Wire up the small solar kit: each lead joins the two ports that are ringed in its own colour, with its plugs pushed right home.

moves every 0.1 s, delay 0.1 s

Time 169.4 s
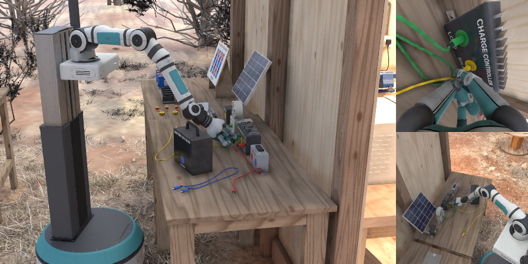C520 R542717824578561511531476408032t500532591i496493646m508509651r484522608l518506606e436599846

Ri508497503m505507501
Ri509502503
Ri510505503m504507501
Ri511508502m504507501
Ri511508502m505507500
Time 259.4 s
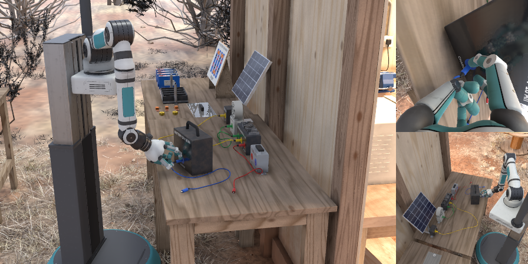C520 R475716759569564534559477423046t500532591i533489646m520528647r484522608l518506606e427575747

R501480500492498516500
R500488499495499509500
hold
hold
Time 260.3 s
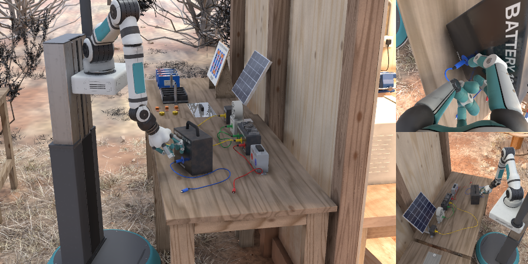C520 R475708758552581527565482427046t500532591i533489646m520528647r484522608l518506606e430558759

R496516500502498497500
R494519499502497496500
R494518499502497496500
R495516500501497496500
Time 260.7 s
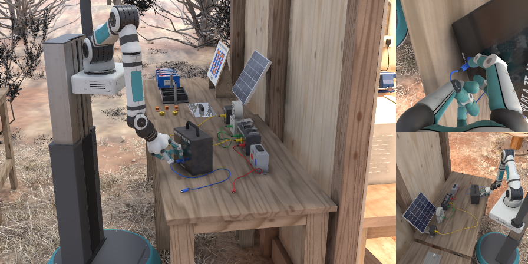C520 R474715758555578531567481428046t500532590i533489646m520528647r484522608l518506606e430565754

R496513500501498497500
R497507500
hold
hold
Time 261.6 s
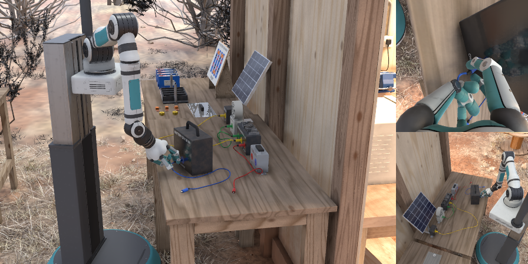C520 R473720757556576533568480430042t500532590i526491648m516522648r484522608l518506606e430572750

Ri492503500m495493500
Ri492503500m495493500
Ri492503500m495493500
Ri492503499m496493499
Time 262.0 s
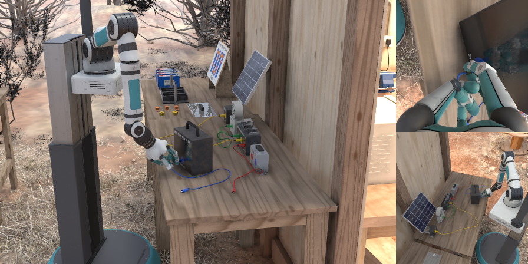C520 R473720757556576533568480430036t500532591i518493649m510515649r484522608l518506606e430572750

Ri493504499m497492499
Ri493506499m496490498
Ri492507498m497491497
hold
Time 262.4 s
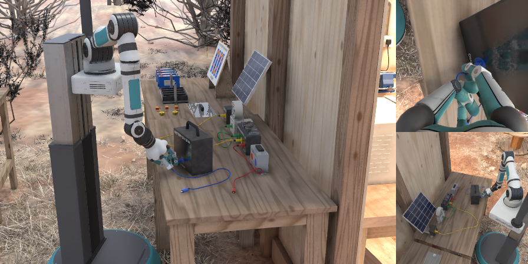C520 R473720757556576533568480430032t500532590i514494651m507511650r484522608l518506606e430572750

hold
R500498501500501499500
R502496502501501498500
R504495503502503496500
R504496504503504494500
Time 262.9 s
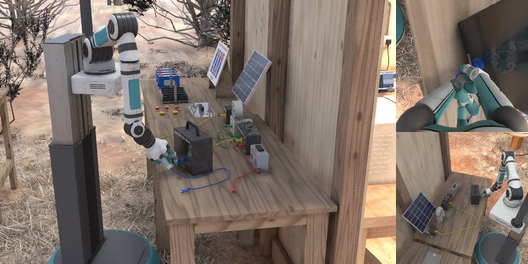C520 R473719758558575533567480429031t500532591i510494650m504511650r484522608l518506606e430571750

R504497505504505493500
R505498505504505493500i502508500m505494499
R505499504502503495500i505508501m507496500
R503500503501501497500i508507503m507497501
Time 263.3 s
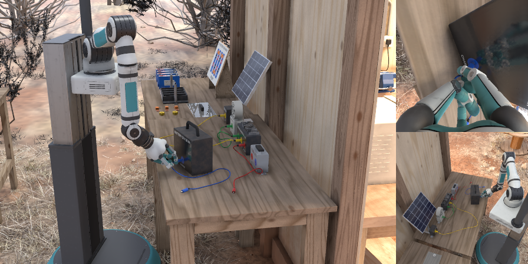C520 R475718759566568533560478423030t500532590i503492647m499510647r484522608l518506606e428574748

hold
Ri509506503
hold
hold
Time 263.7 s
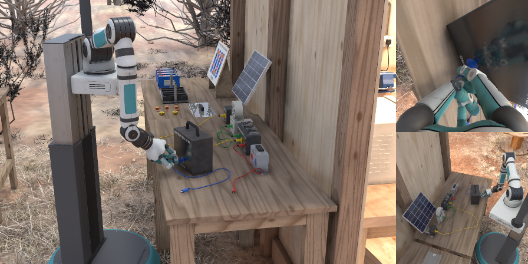C520 R475718759568566533559477423030t500532591i504492648m501510648r484522608l518506606e428575747

hold
R503499502
R505499504
R507500505
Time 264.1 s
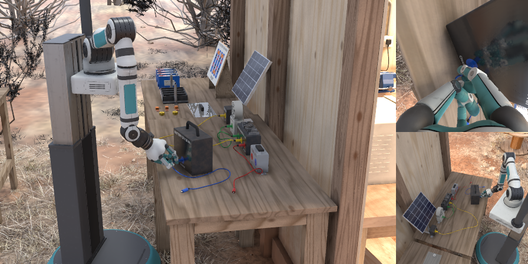C520 R475718759568566533559477423030t500532590i504491647m501510648r484522608l518506606e428575747

R508500505
R509500506i510507504m508498502
R510499506m509499503
R510499506m510499503
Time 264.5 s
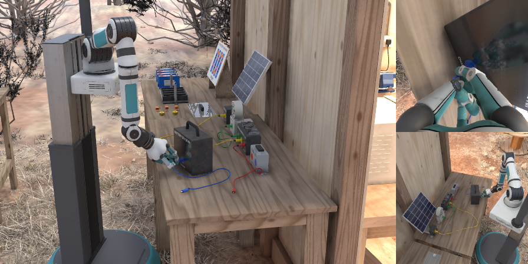C520 R476718760568566533559477423029t500532591i500489645m496508645r484522608l518506606e429575748

R509499506i513509505
hold
R508500505
hold
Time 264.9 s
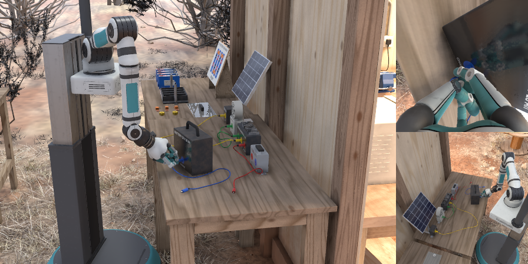C520 R477717760568566532559477423030t500532590i497488643m493507644r484522608l518506606e430575749

hold
R503502502
R499503500
R495504499
R494504499
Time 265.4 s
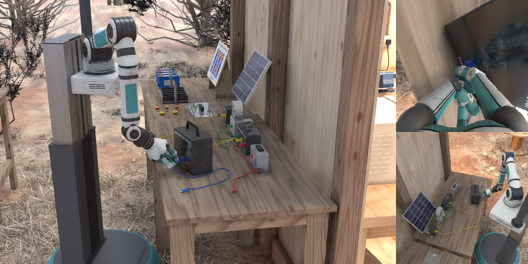C520 R476718760568566533559477423029t500532591i502490646m498508646r484522608l518506606e429575748

R493503498i507508502m506497501
R492503498i502508500m503494498
R494502499i496507497m498492496
Ri493506496m498492496
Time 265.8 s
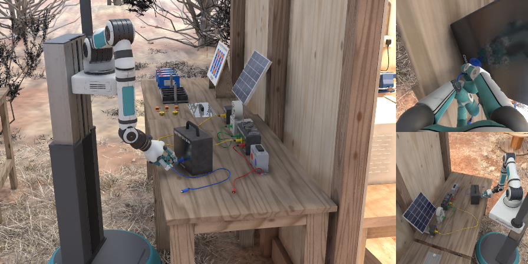C520 R473719759568565533559477423031t500532590i513494651m505511649r484522608l518506606e427577746

R498499500i490505495m499493497
Rm500494498
Ri507498501m505507501
Ri508498501
Ri508499501m506506501
Ri508499500m506506500
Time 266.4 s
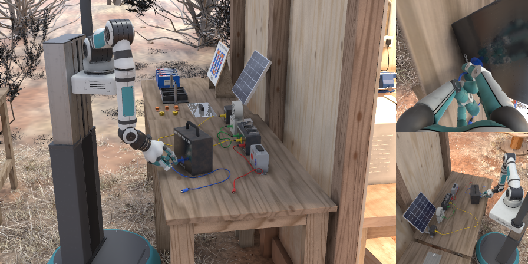C520 R473720758568566533559477423034t500532591i516493651m507514649r484522608l518506606e426577746

Ri508498500m506506500
Ri508498500m505506500
Ri508498499m505506499
Ri508498499m505506499
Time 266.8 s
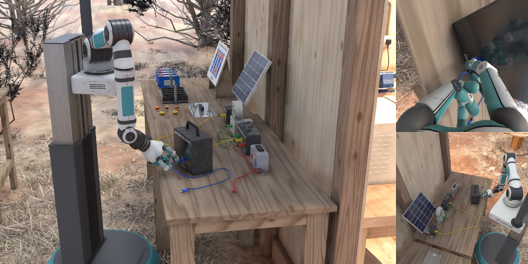C520 R473719758568566533559477423040t500532590i525492651m514520649r484522608l518506606e426577746

Ri508498499m505506499
Ri507498498m504505498
Ri503499498
Ri500500497
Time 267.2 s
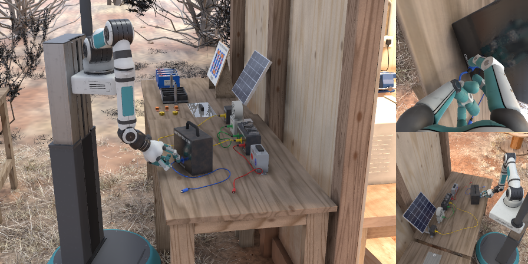C520 R473719758568566533559477423045t500532591i533489649m519527648r484522608l518506606e426577746

hold
R499497500499500500500i499500499
R497487496496497501500
R495477492491493502500
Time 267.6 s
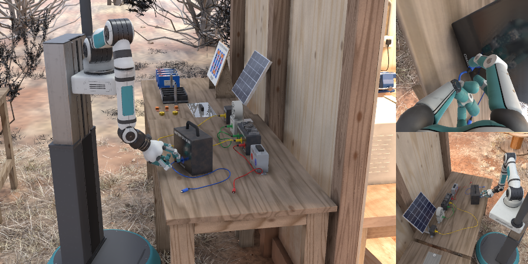C520 R472719758568566532560477423046t500532590i533489647m520528647r484522608l518506606e426576746

R497476488484487504500
R502481485478481506500
R506486483476478506500
R508490481476477506500
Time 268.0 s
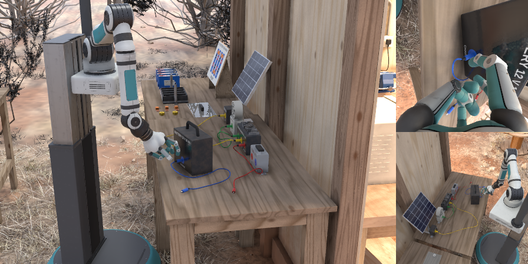C520 R472710752556578527576463447047t500532591i533489647m520528647r484522608l518506606e426563752

R508491480476476506500
R508492479477475506500
R509492480478475506500
R509493481479474506500
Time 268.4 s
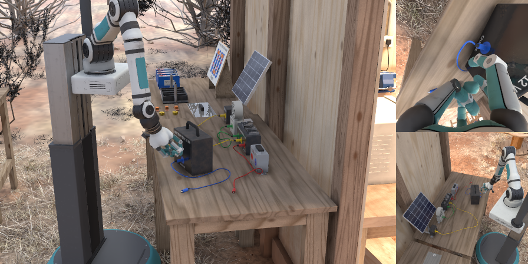C520 R476707742541590516591459493046t500532591i533489647m520528647r484522608l518506606e429555760

R509494481481472506500
R509494482482471506500
R510495483483471506500
R510496485484471506500
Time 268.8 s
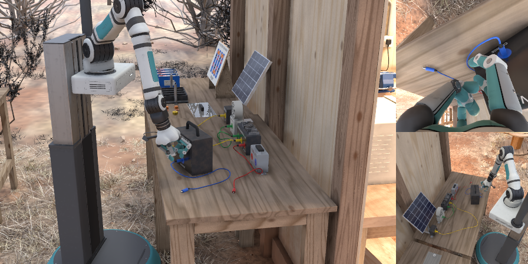C520 R480705734529595504586472542047t500532590i533489647m520528647r484522608l518506606e433553765

R511497485486470506500
R511497486487469506500
R512498486488469507500
R512499487489469508500
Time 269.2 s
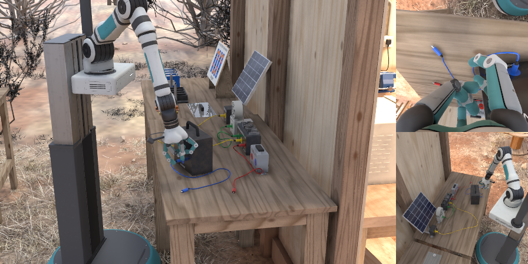C520 R485704727521598495559491580046t500532591i533489647m520528647r484522608l518506606e437554767

R511500487490469509500
R510501488490469510500
R508503489491469512500
R507504490492470513500
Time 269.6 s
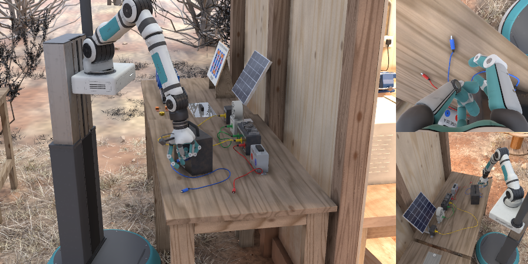C520 R490705721511599488516510598046t500532590i533489647m520528647r484522608l518506606e441558768

R504505491494471515500
R502506493494471517500
R501506495495471518500
R501506496496472519500
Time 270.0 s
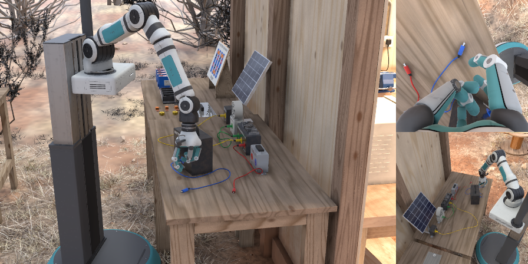C520 R491707717495598480468517593047t500532591i533489647m520528647r484522608l518506606e447564769

R501506496496473520500
R501507498497474521500
R501506498498476522500
R502506498498478521500
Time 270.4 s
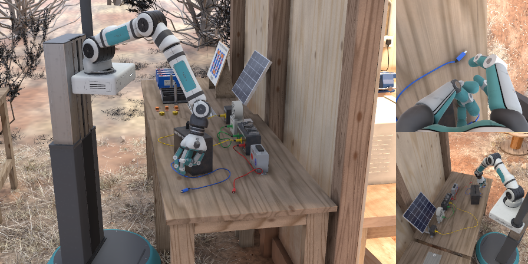C520 R492710715475592470430505572046t500532590i533489647m520528647r484522608l518506606e454572772

R503507499498481518500
R502508499499485515500
R502511499499489511500
R501512500499493508500
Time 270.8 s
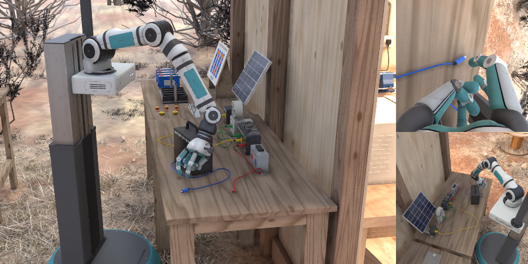C520 R493713714463584460416488553047t500532591i533489647m520528647r484522608l518506606e461582774

R500508501
hold
hold
hold
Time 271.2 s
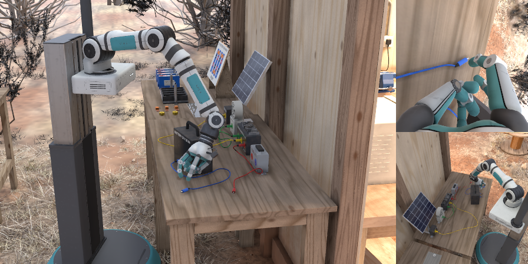C520 R493717714459581457414482547046t500532590i533489647m520528647r484522608l518506606e463588775

hold
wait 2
R501507499
R503515499
R503519499
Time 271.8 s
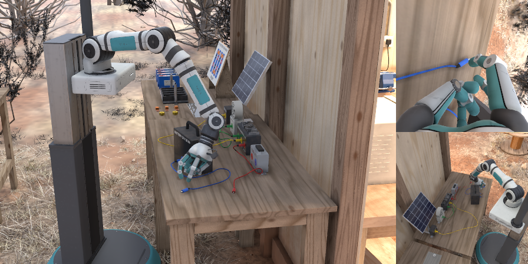C520 R494719713460581457414482548047t500532591i533489647m520528647r484522608l518506606e463589775

R503518499
R501514500
R499510501
hold
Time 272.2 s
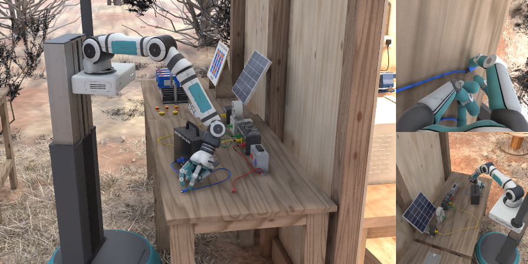C520 R495726713459581457414482548046t500532590i533489647m520528647r484522608l518506606e464597774

R499501500
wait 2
R499499501
hold
Ri492503501m495493501
hold
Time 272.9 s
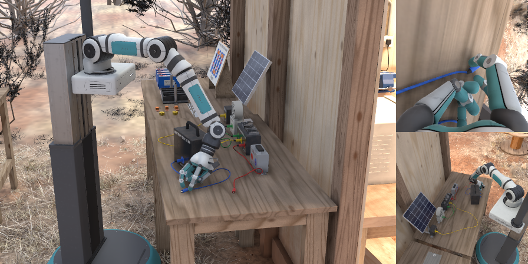C520 R495727713460581457414482548046t500532591i533489647m520528647r484522608l518506606e464598774

Ri492503501m495493501
Ri492502501m495493501
Ri492502500m495493500
Ri492502500m495493500
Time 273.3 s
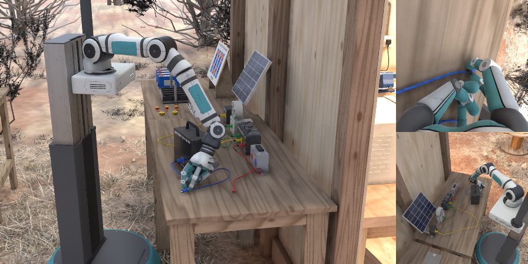C520 R495727713460581457414482547041t500532590i525492648m515521648r484522608l518506606e464598774

Ri491503499m495493499
Ri492503500m495493500
R499500500501500500500i492503499m495493499
Ri491503499m495493499
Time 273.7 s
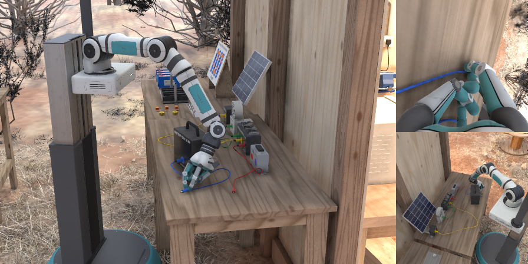C520 R495727713460581457414482548036t500532591i518494649m511516650r484522608l518506606e464598774

Ri490503497m493491496
Rm494491496
Rm495493497
hold
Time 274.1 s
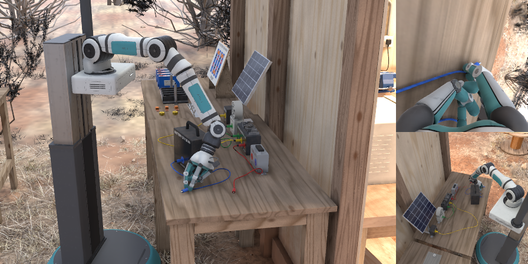C520 R495726713459581457414482547034t500532590i516495651m509514650r484522608l518506606e464598774

hold
R498502501
R498501500
R498500500
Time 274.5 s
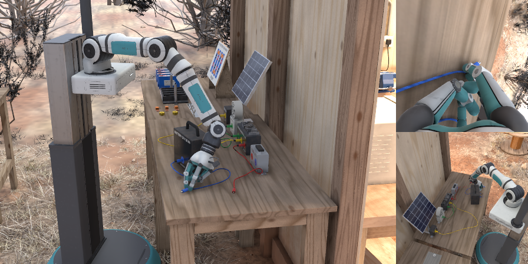C520 R495726713459581457414482547034t500532591i515495651m509513651r484522608l518506606e464598774

hold
R499500501
R499499501
R499498501i495503497m498495498
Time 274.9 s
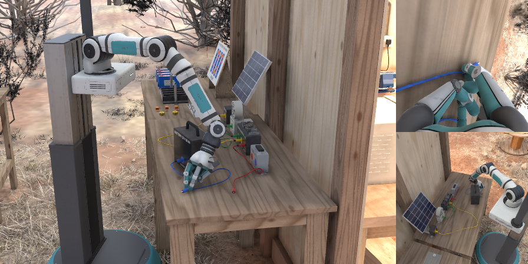C520 R495726713459581457414482547033t500532590i513494650m507513650r484522608l518506606e464598774

R498497501i497504498
R498495500i497504499
R499490500i497503499m499495499
R500486500i496504499m498494498
